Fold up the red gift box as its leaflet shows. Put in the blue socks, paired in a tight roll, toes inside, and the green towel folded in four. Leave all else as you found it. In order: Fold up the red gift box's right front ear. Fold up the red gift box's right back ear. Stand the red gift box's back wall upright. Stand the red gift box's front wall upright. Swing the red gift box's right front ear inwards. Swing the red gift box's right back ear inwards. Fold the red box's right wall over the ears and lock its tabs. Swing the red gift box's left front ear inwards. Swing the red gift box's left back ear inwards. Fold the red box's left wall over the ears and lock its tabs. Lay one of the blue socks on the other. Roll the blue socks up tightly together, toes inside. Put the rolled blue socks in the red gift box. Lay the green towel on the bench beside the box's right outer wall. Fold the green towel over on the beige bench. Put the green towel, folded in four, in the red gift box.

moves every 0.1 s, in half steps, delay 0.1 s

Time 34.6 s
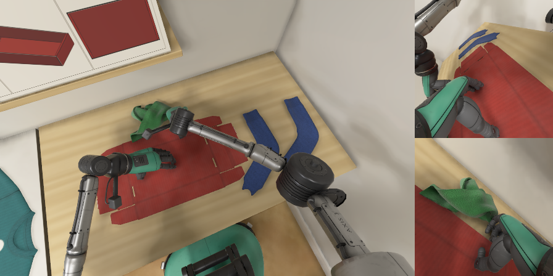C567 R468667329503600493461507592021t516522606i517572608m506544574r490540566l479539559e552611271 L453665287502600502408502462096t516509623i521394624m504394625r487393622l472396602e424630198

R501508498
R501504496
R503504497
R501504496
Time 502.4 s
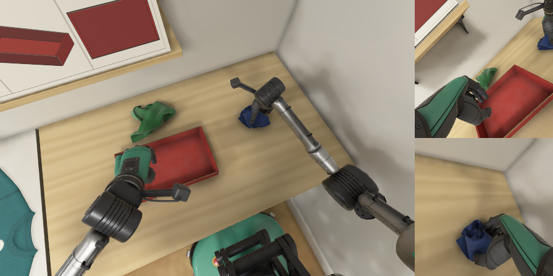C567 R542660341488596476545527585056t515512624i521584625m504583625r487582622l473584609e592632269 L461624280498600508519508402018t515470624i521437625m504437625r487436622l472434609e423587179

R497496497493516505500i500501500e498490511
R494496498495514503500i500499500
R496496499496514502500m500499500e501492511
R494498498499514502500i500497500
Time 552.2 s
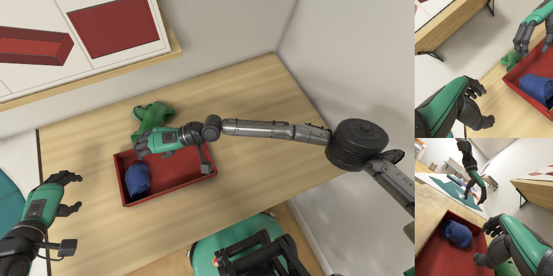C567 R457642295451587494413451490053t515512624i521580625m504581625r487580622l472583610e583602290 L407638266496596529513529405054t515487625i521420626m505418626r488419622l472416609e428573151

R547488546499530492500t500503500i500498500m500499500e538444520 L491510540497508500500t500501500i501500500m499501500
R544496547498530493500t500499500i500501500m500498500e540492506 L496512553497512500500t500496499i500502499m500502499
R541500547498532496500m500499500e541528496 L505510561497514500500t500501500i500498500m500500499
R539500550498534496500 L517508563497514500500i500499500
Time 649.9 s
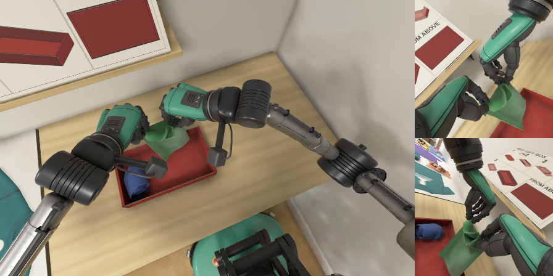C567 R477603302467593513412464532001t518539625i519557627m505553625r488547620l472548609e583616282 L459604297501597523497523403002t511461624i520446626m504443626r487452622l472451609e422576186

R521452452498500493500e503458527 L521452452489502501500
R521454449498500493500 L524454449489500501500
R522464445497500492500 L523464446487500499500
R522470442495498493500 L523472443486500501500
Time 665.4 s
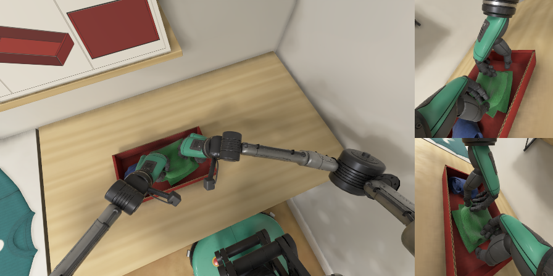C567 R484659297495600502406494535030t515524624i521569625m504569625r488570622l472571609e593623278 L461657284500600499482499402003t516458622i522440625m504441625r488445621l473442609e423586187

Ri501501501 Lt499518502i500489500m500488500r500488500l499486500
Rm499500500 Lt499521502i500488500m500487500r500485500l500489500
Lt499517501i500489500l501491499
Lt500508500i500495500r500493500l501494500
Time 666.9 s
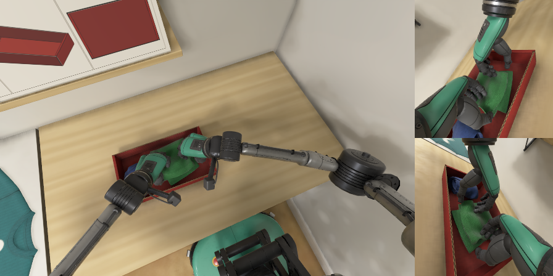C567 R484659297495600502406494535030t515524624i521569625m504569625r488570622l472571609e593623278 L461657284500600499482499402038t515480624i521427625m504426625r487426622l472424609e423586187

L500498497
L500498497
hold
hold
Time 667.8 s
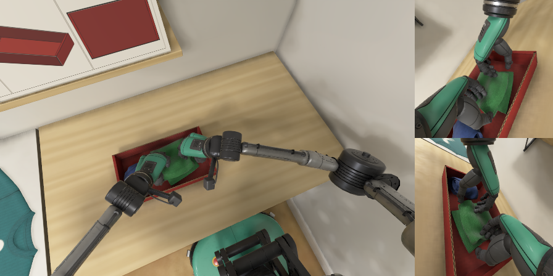C567 R484658297495600502406494535030t515524624i521569626m503569626r488570622l472571609e593623278 L461657285500600501485501401038t515480624i521427625m504426625r487426622l472424609e423586186

R504478501502500501500 L500498516507478501500
R506478500502502504500i500500499 L498502514508478499500
R507476501503504505500i500499500 L498506511507480501500
R508476499503504505500 L499508507506484500500
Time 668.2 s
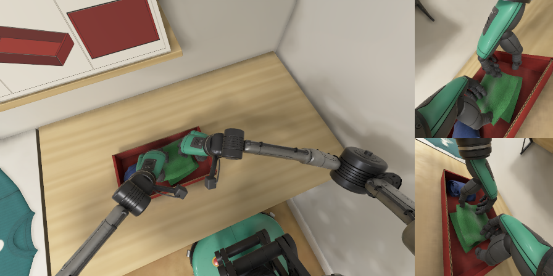C567 R485654297494600503407493535030t515524624i521570625m503569625r488570622l472571609e594622279 L461656288500600505499505400038t515480624i521427625m504426625r487426622l472424609e423588188

R510478501503502505500 L500512503503490500500
R511480499502502507500 L499516502502494501500
R511484499500504506500 L500520500
R508488499502504504500 L500518500
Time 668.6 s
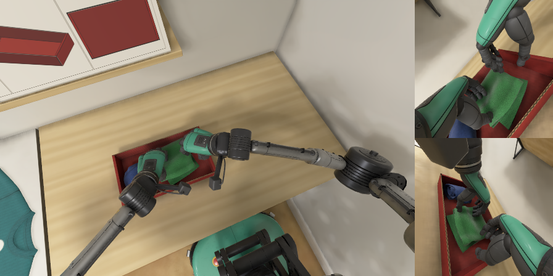C567 R487649297489599505408488537030t515524624i521569626m503569625r488570622l472571609e597622279 L461659289499600508508508401038t515480624i521427625m504426625r487426622l472424609e424590189

R507490501 L500514500
R504492498502502501500 L500512500
hold
R500500500 Li500499501m500500501
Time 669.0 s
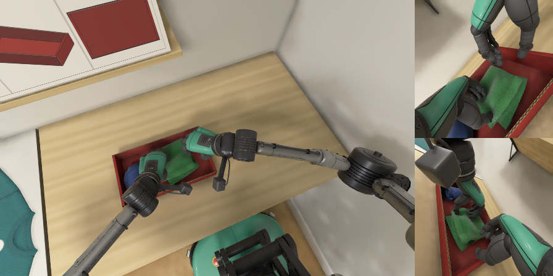C567 R488647297487599506409486539030t515524624i521569626m503569625r488570622l472571609e599623278 L461661289499600508508508401038t515479624i521427625m504426625r487426622l472424609e424591189

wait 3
Lt499508500
Lt498515500
Lt498514500
hold
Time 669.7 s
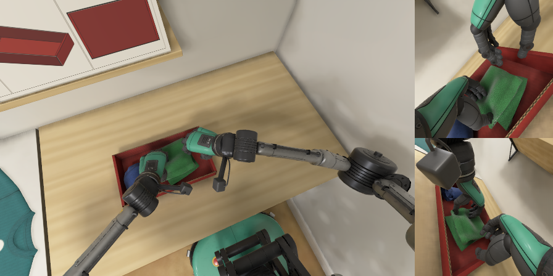C567 R488647297487599506409486539030t515524624i521569626m503569625r488570622l472571609e599623278 L461661290499600508508508401042t514484624i521428626m504427626r487426622l472424609e424591189

L500506497t499507500
Lt499505500
Lt500505500
Lt500503500
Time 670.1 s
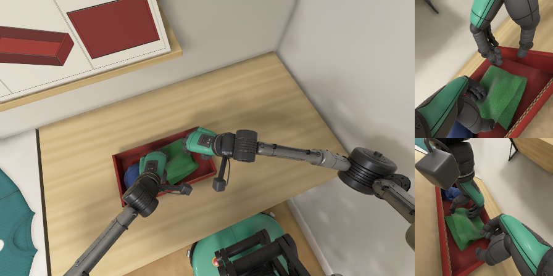C567 R488647297487599506409486539030t515524624i521569626m503569625r488570622l472571609e599623278 L461661289499600508508509401053t512495624i521427626m504427626r487426622l472424609e424591189

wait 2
R499500502t500502500i500496500m501497500r500497500l500497500 L500500500t503495501i500504500m500503500r500503500l500502500
R497500503t500505500i500494500m501495500r500494500l500495500 L500494500t503493501i500506500m500506500r500505500l500504500
R493500505i500494500l500495500 L500488500t502494500i500507500r500505500l500504500e497488500
R492500506t500504500i500493500m500495500r500494500l500495500 L500482500i500507500m500506500r500505500l500505500
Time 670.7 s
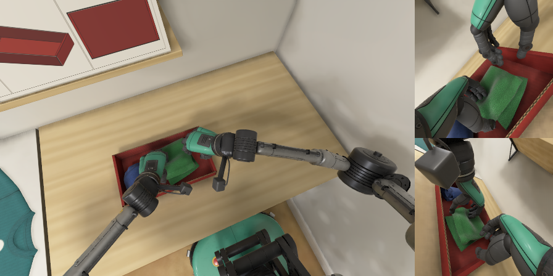C567 R488647297487599506409486539025t515526624i521566626m504567625r488567622l472569609e599623278 L461661290499600508508508401050t514494625i521430626m504429626r488428622l472426609e424591189

R489502506t500504500i500494500m500495500r500494500l500495500 L499476502500502500500t500496500i500507500m500506500r500505500l500505500
R488502508t500504500i500494499m500495500r500494500l500494500 L497474503500504500500t500493500i500507500m500506500r500505500l500505500
R486502509t500504500m500495500l501495500 L496474507500506500500t500493500i500507500m500506500r500505500l500506500
R487504512t500504500i500498500m500496500 L495476509501506498500t500492500m500506500r500505500l500506500
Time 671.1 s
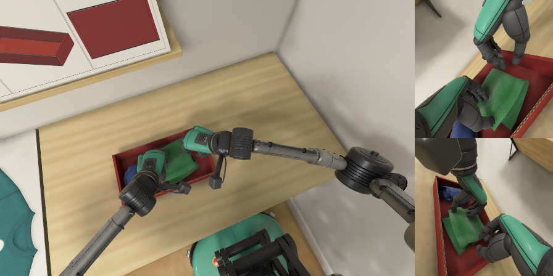C567 R486648299487599506409486539012t515532624i521558626m504560625r488559622l472562609e597622279 L460657290499600508507508401036t515488625i521439626m504437626r488435622l472432609e424589189

R484506512t500504500 L494482510501508498500t500492500m500505500r500505500l500506500
R484506512t500502500i500499500m500499500 L492488512500510500500t500492499i500501499r500505500l501505500
R484504512500500503500t500507498i500496498m500498499 L492492515502510501500t500492499
R484504512t500501500i500499500m499500500 L494494516503510500500t500493500
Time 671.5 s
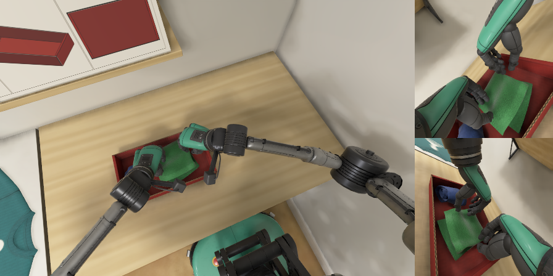C567 R483649301487599506409486539005t515536624i521556626m504557625r488557622l473559609e594622279 L459653292500600509501509400020t515478624i521443626m504443626r488441622l472440610e423587189

R484506515i500502500 L491496516503508500500t500495500
R483506514502500501500 L492498515501508498500t500495500
R484504512i500501500 L491502513500508500500t500494500
R487504512m501500500 L495502512500506500500t500494500
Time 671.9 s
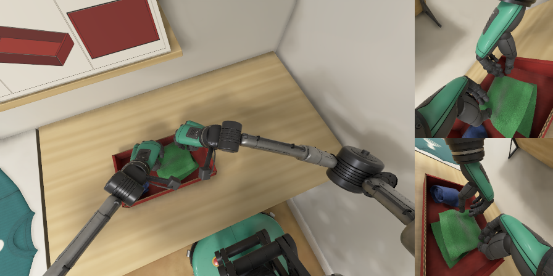C567 R479650304486599506409485539004t515537624i521556625m503556625r488557622l473559609e591622279 L458652295500600510495510401013t515471624i521443625m504443626r488443622l473441609e423587190

R489502509 L496502507500504500500t500495500
R492502506 L499502504500504500500
Lt500494498i500503499m500502499
L499500502t500499500i500501500m500500499
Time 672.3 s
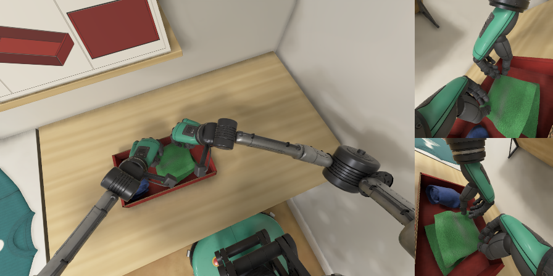C567 R477650306486599506409484539004t515537624i521556625m504556625r488557622l473559609e588621279 L457653297501600510491510401007t515465624i521443625m504443626r488443622l473441609e424587192

Lt500497499m500501499
Lt501493498i500503499m500502499
Lt502486495i499507497m500504498
R498508499 L500508500
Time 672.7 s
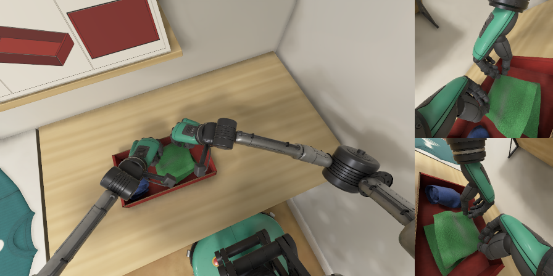C567 R477651306486599506409484539004t515537624i521556625m504556625r488557622l473559609e588621279 L456653297501600510491510401000t516459622i521446624m504445624r488443622l473441609e424587192

R498516496 L498516499t500494498i500503499m500501500
R497524495 L497522497t500504502i500499501m500498502
R497526495 L495522496t500505502
R498526496 L497520495t500506502i500498500m500497501
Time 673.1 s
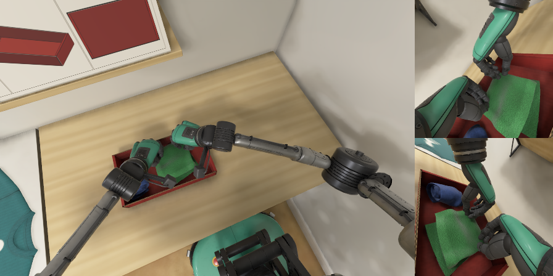C567 R476654306486599506409484539004t515537624i521556625m504556625r488557622l473559609e588622278 L456656297501600510491510401000t515458622i521445625m504446625r488443622l473441609e424588192

R498522496 L499518492i500499500
R500516497 L501514487500498500500
R498510499 L503510484500496500500t500501501
R500506500 L506506478500494500500
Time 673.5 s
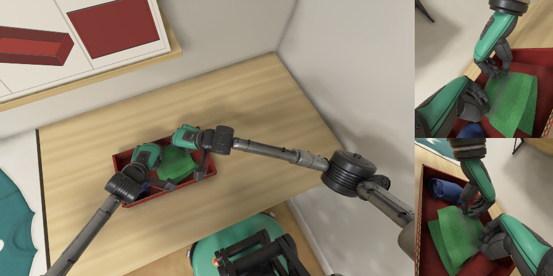C567 R476658305486599506409484539004t515537624i521556625m504556625r488557622l473559609e588624277 L456660295501600510492510401003t515462624i521444625m504444625r488443622l473441609e424589191

L508504475t500501501
L508502473500498500500
L509500471t500502500
Rt499500500 L511500472t500503500
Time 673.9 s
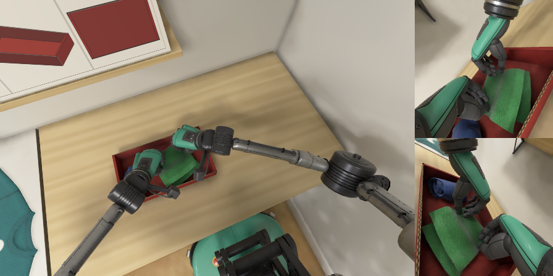C567 R476659305486599506409484539004t516537624i521556625m504556625r488557622l473559609e588624277 L457660290500599510494510401003t515461624i521444625m504443625r488443622l473441609e424589188

L511500472i501500500
L511500472t499503501
L511500472m500501500
L510500477
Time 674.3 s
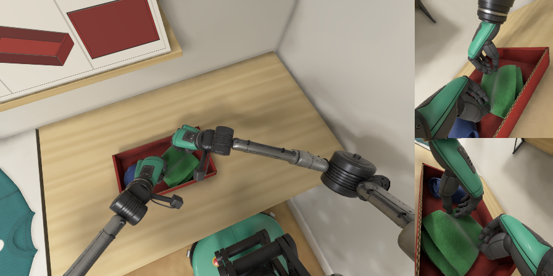C567 R476659305486599506409484539003t515538624i521556625m504556625r488557622l473559609e588624277 L459660285500599510494510401005t515464624i522443625m504443625r488443622l473441609e423589183

Rt499499501 L508498478t500499500
L506492484
R500498500 L503484487i499501500
R502492501 L499474492500504500500
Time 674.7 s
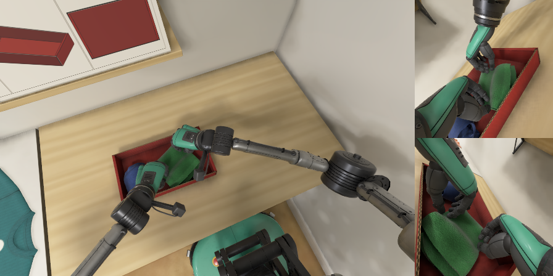C567 R476659305486599506409484539004t515537625i521556625m504556625r488557622l473559609e588624277 L461659281500600510494510401005t515463625i522443625m504444625r488443622l473441609e423588180

R503482500 L495464493500508500500
R506470500e508488512 L490458496504512498500
R508460499t500500499 L486458498507512498500
R511460499502500501500 L484464500507512498500
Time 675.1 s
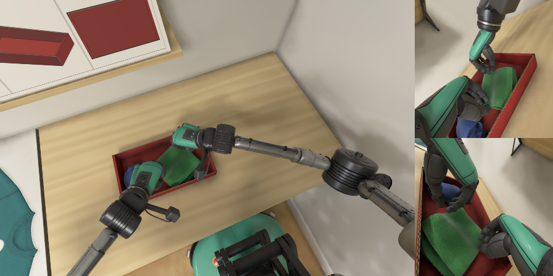C567 R477655305486599506409484539004t514537625i521556625m504556625r488557622l473559609e588623278 L460652279501599512488512401004t515463625i521444625m504444625r488443622l473441609e423585176

R510468498502500504500 L487472499506510500500
R507482501 L493484499503506500500
hold
hold
